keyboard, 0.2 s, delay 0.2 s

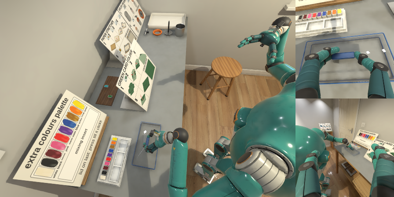R 475 458 528, -72 11 -68, -69 -12 71, 126, tips 0 -75 146, 12 74 147, -12 74 147. L -54 799 218, -69 72 10, 28 14 95, 44, tips 0 32 145, 12 -21 144, -12 -39 147. Base. Camera 847, -6 84 54, 100 7 0

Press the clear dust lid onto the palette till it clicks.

L> a17 r22 s8 x15
